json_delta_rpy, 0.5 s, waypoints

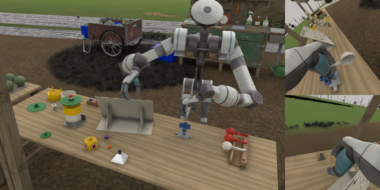R 746 -421 341, 26 27 -93, 70 -71 -1, 50, tips 21 23 153, 30 93 154, 6 93 154. L 550 -60 141, 1 -1 -100, 10 100 0, 6, tips 21 -44 152, 30 -70 155, 6 -71 154. Base. Camera 2161 -45 1085, -87 -19 -45, -22 98 1

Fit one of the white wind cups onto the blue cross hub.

{"right": {"position": {"x": -0.3, "y": 0.1, "z": 0.6}, "thumb": {"thumb_x": 0.0, "thumb_y": -0.1, "thumb_z": 0.0}, "index": {"index_x": 0.0, "index_y": -0.4, "index_z": -0.4}, "middle": {"middle_x": 0.0, "middle_y": 0.4, "middle_z": 0.3}}, "left": {"position": {"x": -0.4, "y": -1.9, "z": -8.7}, "rotation": {"roll": -1.1, "pitch": 1.1, "yaw": 0.5}, "grip": 0.00, "thumb": {"thumb_x": 3.2, "thumb_y": -26.0, "thumb_z": -10.3}, "index": {"index_x": -0.5, "index_y": 17.4, "index_z": -6.9}, "middle": {"middle_x": 1.0, "middle_y": 8.5, "middle_z": -3.6}}, "base": {"forward": 0.0, "left": 0.1, "turn_left": 0.0}}
